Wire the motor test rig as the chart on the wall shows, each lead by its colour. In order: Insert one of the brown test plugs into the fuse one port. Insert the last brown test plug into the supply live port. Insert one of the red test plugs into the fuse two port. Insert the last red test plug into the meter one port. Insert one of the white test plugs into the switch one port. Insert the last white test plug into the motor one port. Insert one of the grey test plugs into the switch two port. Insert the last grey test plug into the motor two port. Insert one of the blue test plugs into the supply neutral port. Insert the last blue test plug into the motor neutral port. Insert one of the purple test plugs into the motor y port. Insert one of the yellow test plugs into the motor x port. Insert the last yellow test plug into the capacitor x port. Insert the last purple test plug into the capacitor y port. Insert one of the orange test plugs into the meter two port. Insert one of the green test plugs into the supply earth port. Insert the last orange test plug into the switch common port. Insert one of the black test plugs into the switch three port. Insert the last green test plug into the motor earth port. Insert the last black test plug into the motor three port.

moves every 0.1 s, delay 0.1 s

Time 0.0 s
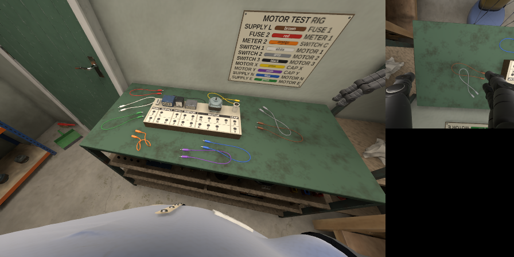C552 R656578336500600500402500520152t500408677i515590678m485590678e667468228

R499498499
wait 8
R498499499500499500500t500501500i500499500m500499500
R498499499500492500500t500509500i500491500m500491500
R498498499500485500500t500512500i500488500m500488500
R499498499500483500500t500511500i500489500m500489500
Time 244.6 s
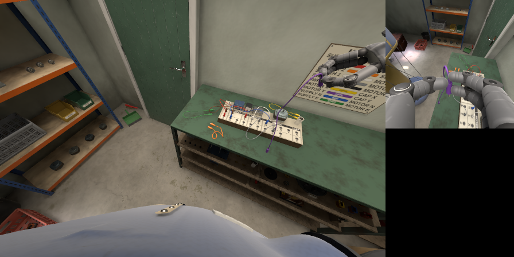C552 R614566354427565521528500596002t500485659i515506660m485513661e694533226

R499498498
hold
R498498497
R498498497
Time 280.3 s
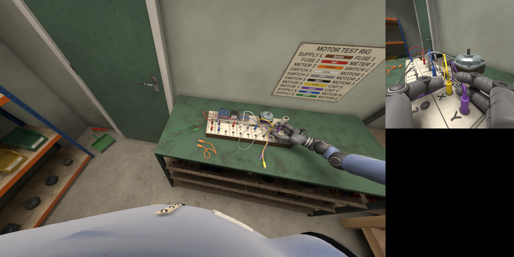C552 R631670381427515567568511572022t500477658i515521660m485523660e693575241

R499498498m500499500
R500496498
R502491497m500498500
R506483492
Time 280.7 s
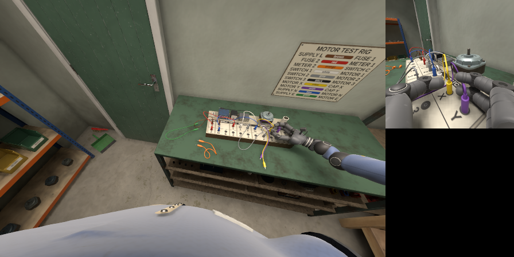C552 R631669380427515567568511572022t500478659i515521660m485523660e693575239

R510475486499499499500
R510468480497497495500m500498500
R509465474494494491500e505477457
R503471474492489487500m500494498
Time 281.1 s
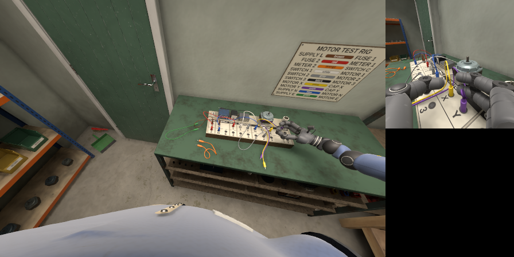C552 R635659374426520564567510574023t500478659i515521660m485525662e695566224

R497480479491485485500m500493497
R493484486491482485500
R492487488492479484500m500499499
R492489490494476484500m500501500
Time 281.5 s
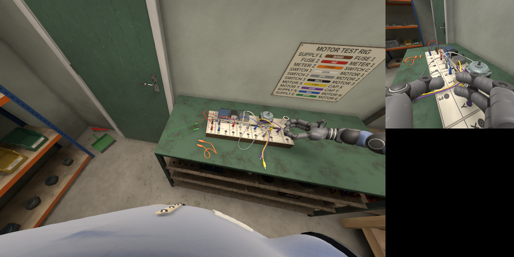C552 R634652365421543543551507586019t500478659i515521660m485519659e696559225

R492490492495473484500m500502501
R492491492496472484500
R490492492498468482500e488467573
R489493491500464481500e484463578
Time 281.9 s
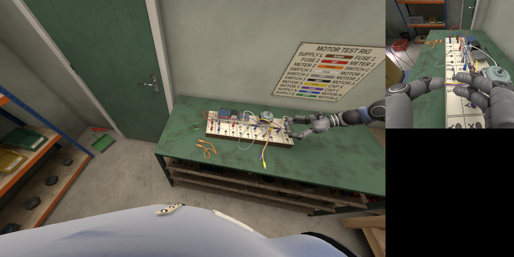C552 R632649360423563510516504599020t500478659i515521660m485520660e693550247

R489492491503459479500e477462580
R488494490506454478500e473458575
R487496488509451479500e471457565
R488496487511451482500e474462549
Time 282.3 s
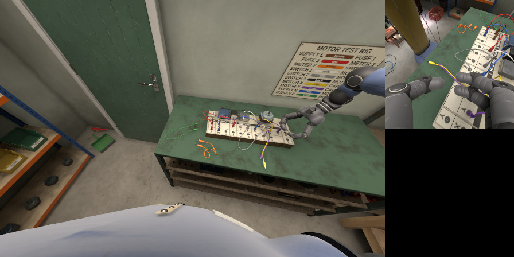C552 R628648354451584476456500590020t500478659i515521660m485520660e684533274

R488497485514450485500e480468531
R489497485516450488500e488474514
R490497485517450492500e496481500
R490498485517451496500e503489487
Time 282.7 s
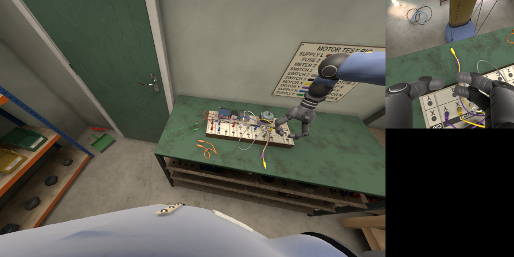C552 R625647348490596475406500535020t500478659i515521660m485520660e680522279

R490499485516450499500e512502475
R491498486515452503500e517511464
R493498486513453505500
R493499486510456505500
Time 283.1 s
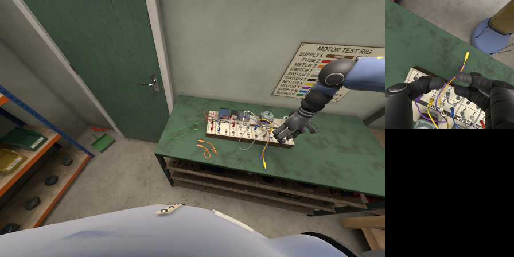C552 R622647343501600497408500461020t500478659i515521660m485520660e686524266

R493499487507457506500
R493499489505457506500e509511472
R493499489503457505500e508506477
R492500488502457504500e503505488
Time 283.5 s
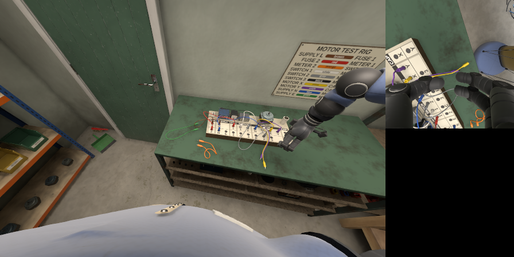C552 R619648338492600504453500412020t500478659i515521660m485520660e690528254

R491502487501454503500e501502496
R491503486500453501500e499500505
R491507485500452500500e497499511
R490511484500450501500e495499515
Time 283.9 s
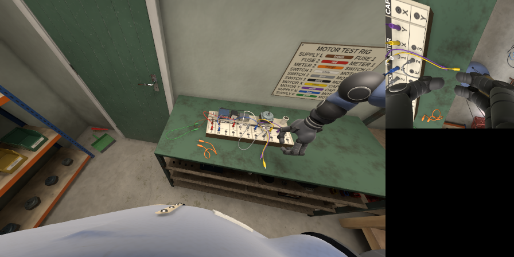C552 R615649332489599498522500402020t500478659i515521660m485520660e689527257

R489516483500449501500e495499517
R488521482500449500500e494500522
R488528480500451500500e493504525
R488530481500456500500e495510522
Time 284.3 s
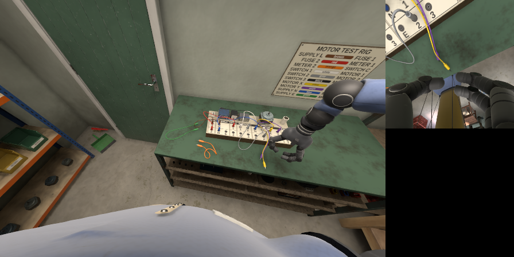C552 R611658324494599490584500446020t500478659i515521660m485520660e686527267

R490525484500468500500e499518514
R493516489500481500500e502520505
R497507494501492500500e503514497
R498500498501498500500e502505496
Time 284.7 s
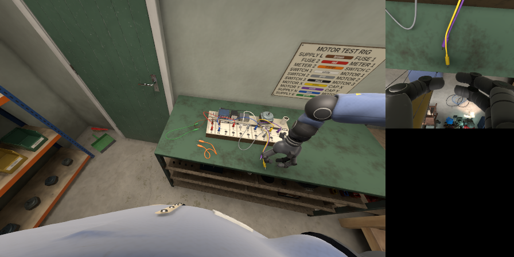C552 R608669318499599488599500486020t500478659i515521660m485520660e686533271

hold
R498498500
hold
R499499500
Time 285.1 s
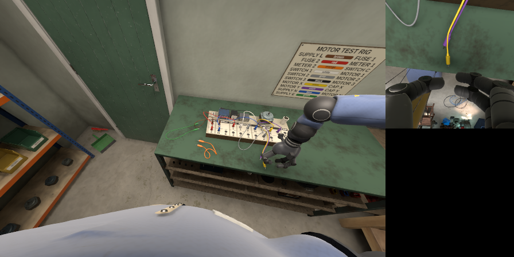C552 R608668318499599488599500486020t500478659i515521660m485520660e685533272

R499504504501499500500e502510498
R498512509503497500500e502521500
R497522516505496500500e501524504
R497531522507494499500
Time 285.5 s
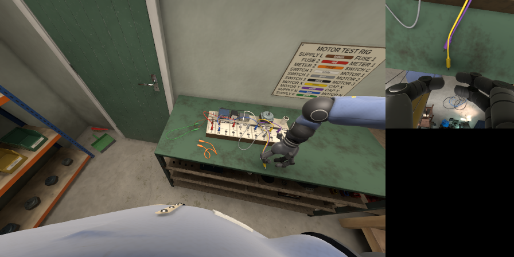C552 R608673322499600491599500489020t500478659i515521660m485520660e685540274

R497532519507495499500e499525507
R498527512505497500500e502527499
R499520505
R499513501
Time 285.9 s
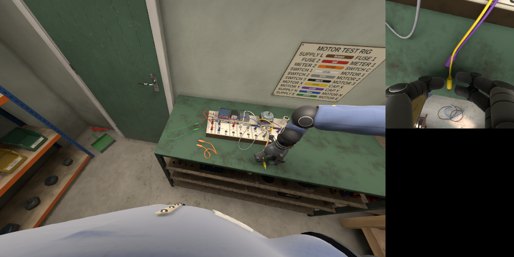C552 R607687329500600497600500496020t500478659i515521660m485520660e685549277

R499506499
R499501500
R499499500501500500500
hold
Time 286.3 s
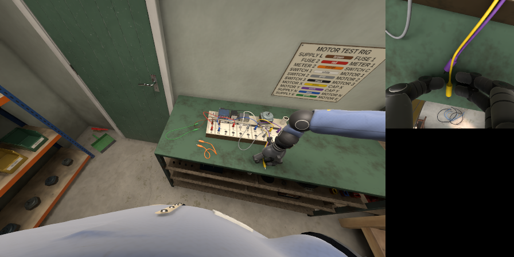C552 R607690329500600498600500496020t500478659i515521660m485520660e685551277

hold
R499499498
hold
R498498498
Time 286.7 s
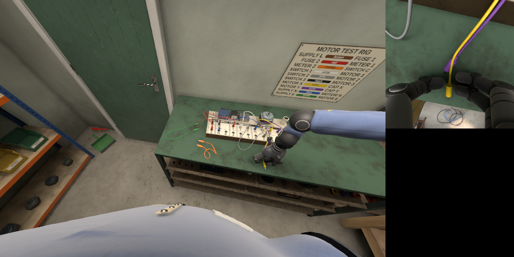C552 R607690329500600499600500496020t500478659i515521660m485520660e685551277

hold
hold
R499499499t500502500i500499500m500498500
Rt500505500i500496500m500495500
Rm500495500
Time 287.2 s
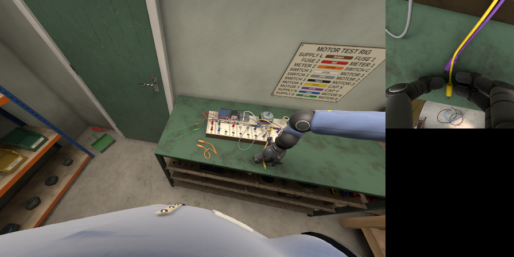C552 R607690329500600499600500496019t500479659i515520660m485520660e685551277

Rt500504500i500496500m500495500
Rt500503500i500495500m500495500
Rt500503500m500495500
Rt500498500i500495501m500500499
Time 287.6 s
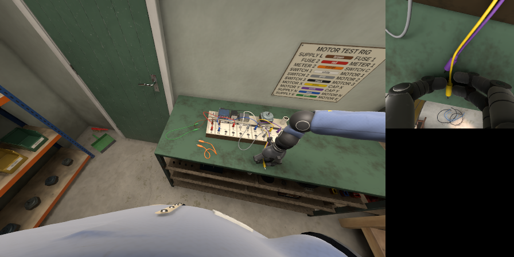C552 R607690329500600499600500496009t500483659i515515660m485514661e685551277

Ri500495500m500501499
Ri500495500
Ri500495500
Ri500495500
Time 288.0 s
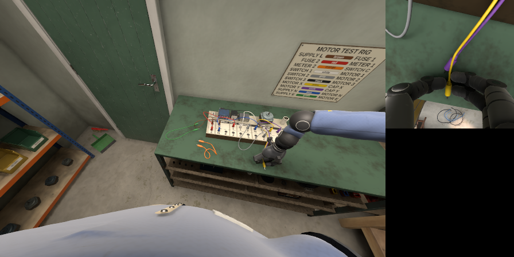C552 R607690329500600499600500496009t500481659i515510660m485514660e685551277

Ri500495500
Ri500495500
Rt500504499i500499499m500499500
Rt500506498i500498498m500497499
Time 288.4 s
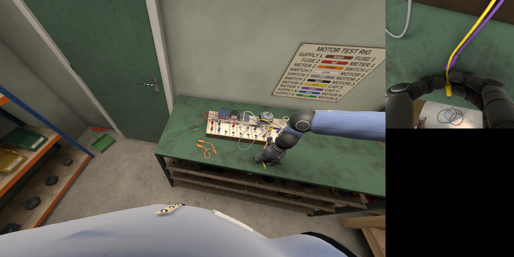C552 R607690329500600499600500496007t500481659i515505661m485515660e685551277

Rt500505498i500499498
hold
R499497499
R499495499t500503499m500497499
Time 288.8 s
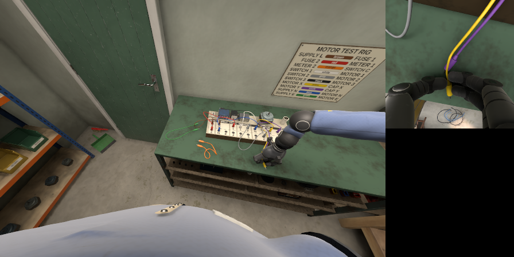C552 R607689329500600499600500496004t500484658i515506660m485514660e685551277

R499491500i500498499
R499486500
R499477499m500496499
R498468499t500504499i500497499
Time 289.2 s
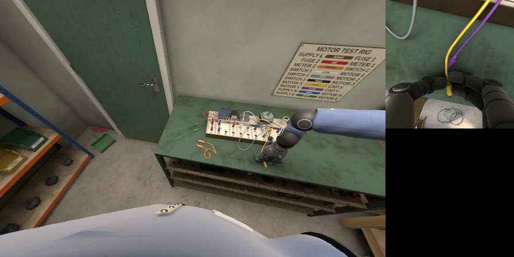C552 R607685329500600499600500496004t500484658i515506660m485514660e686548274

R498475499t500504498
R499489500t500505498i500496498m500495498
hold
R499499500i500496498
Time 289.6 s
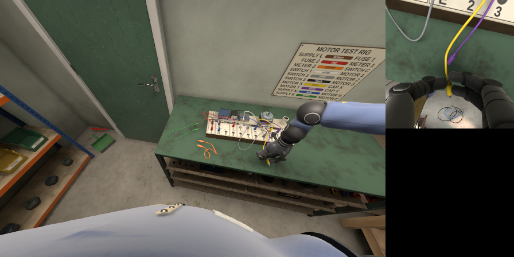C552 R607677329500600499600500496003t500484659i515505660m485514661e686545273

R499498499t500506497
R499491499500502499500m500494497
R499482499500506499500i500496498
R498466499500512500500
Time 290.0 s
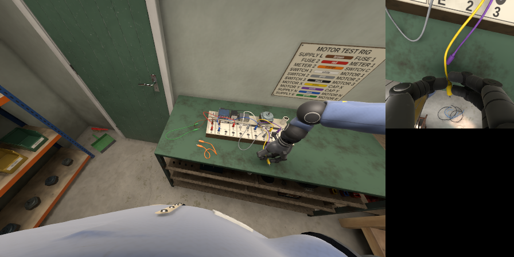C552 R607675329500600499600500493002t500485658i515505660m485514661e686544272

R499451499500517500500e505480482
R500441501500524500500t500506497i500495497e503475482
R502435503499531500500e503474481
R505437506499537500500e502475482
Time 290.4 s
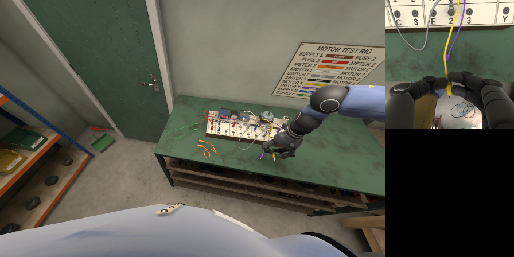C552 R608652329499600500593501463002t500485658i515505660m485514661e688533264

R508440509499543499500
R511446512499548499500
R513453513499551500500
R515464514499553500500e500486490
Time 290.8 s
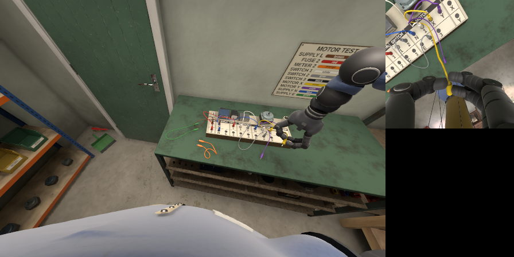C552 R612627334499600500549501413002t500485658i515505660m485514661e688525258

R516475515499552500500e498485494
R516484516499552499500e499490497
R517491516499553499500e499497500
R518495517500553499500e500499499
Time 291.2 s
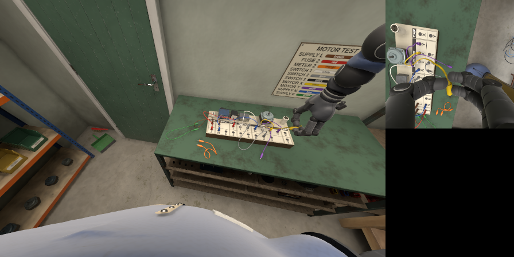C552 R620618341499600500471500404002t500485658i515505660m485514661e687520258

R518497516500553499500
R517498516500552499500e500500501
R517498517500553499500e499499503
R518497517500553499500e499501504
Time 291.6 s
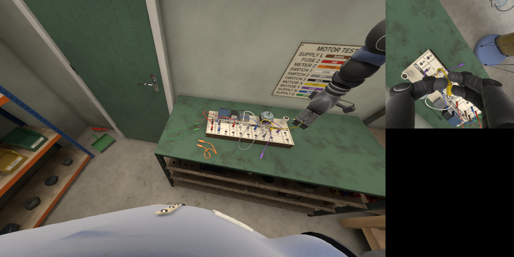C552 R629617349499600501410500456002t500485658i515505660m485514661e687519259

R518499516500552499500e499501504
R518499516500552499500e499501505
R517498517499552499500e499500506
R517498517498553501500e493486509
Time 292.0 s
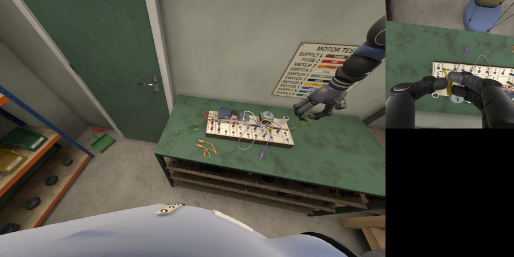C552 R637617356500600500406500535002t500485658i515505660m485514661e686519262

R518498517496552503500e493484508
R518498517495551506500e498499506
R518501515494549511500e504514500
R519504513495547517500e510524489
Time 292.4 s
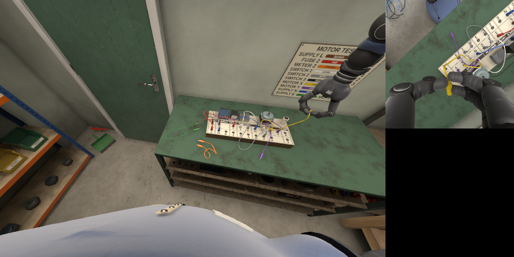C552 R646618364490599496460500592002t500485658i515505660m485514661e685517264

R518506512497546522500e516534475
R516510509500543525500e520543460
R513514507504539526500e521549446
R511517505508535526500e519551435
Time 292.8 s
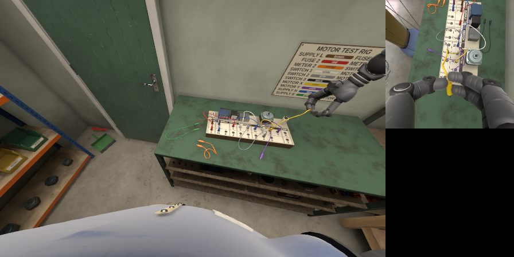C552 R653622370458590510527502596002t500485658i515505660m485514661e692533248

R507520503511529524500e513547435
R505522501513525522500
R503522500514522520500
R501522499514517518500
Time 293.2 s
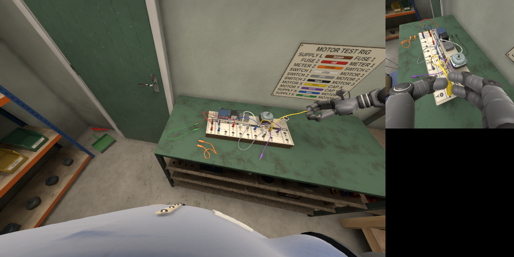C552 R656632373441568543563507577002t500485658i515505660m485514661e695551223

R500523499514513516500
R499525498514512515500
R498525498514511514500
R497527499513507512500
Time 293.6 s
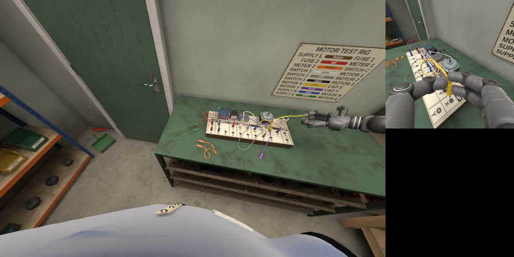C552 R657643374438544565576510564002t500485658i515505660m485514661e695557213

R496530500512504511500
R495531501510503510500
R494524502507502506500
R492519503504501503500
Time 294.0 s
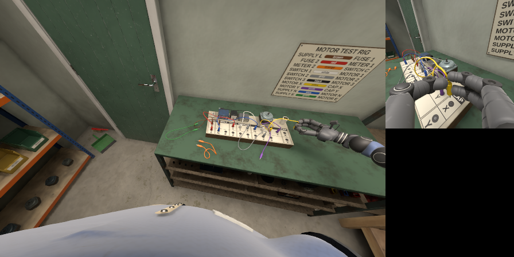C552 R657656375437524574577513562002t500485658i515505660m485514661e695564222

R492515504503501502500
R493512504
R495508503e499511508
R496503502
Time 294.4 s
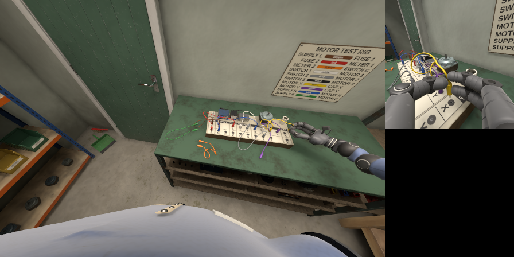C552 R654663377437520575578513562002t500485658i515505660m485514661e695568227

R498500500
hold
hold
hold
hold
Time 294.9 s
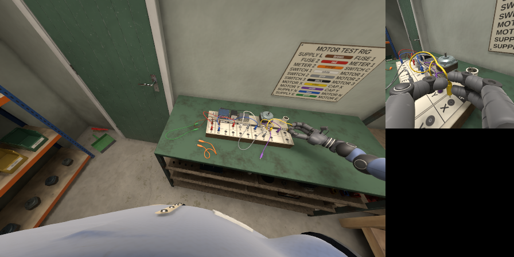C552 R654663377437520575578513562002t500485658i515505660m485514661e695568227

R501503498500500499500
R503507497
R501506498
R498503500
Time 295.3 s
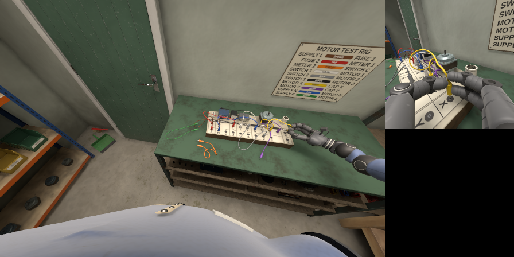C552 R655666377437521575578512562002t500485658i515505660m485514661e695569228

R497502501
R497502501
R497502501
R498502500
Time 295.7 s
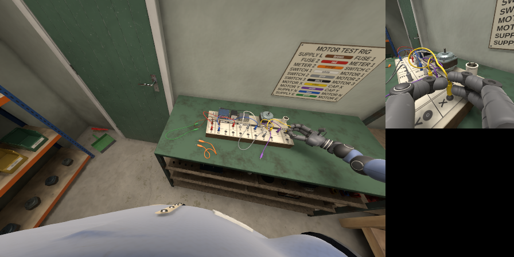C552 R654668378437521575578512562002t500485658i515505660m485514661e694570229

R499502499
R499501499
hold
R499500499
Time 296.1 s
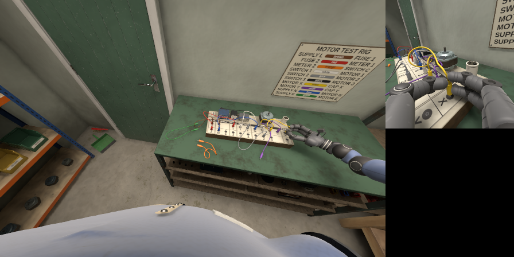C552 R654668378437520575578512562002t500485658i515505660m485514661e694571230

hold
hold
R499500499t500508496i500494497m500492496
R499501499t500512493i500490494m500488494
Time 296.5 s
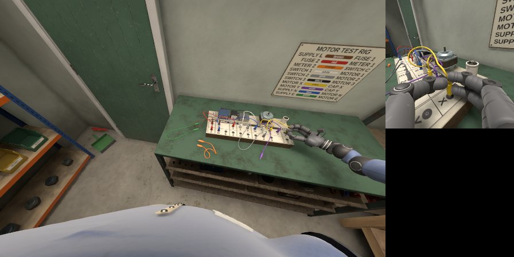C552 R654669378437520575578512562002t500485658i515505660m485514661e694571230

R499503499t500515491i500488493m500486492
R499504499
R499506498m500486492
R499507498
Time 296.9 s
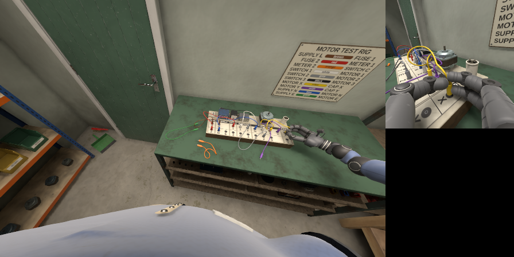C552 R654670378437520575578512562000t500486658i515504659m485514661e694572231

R498507499
hold
R499504498
hold
hold
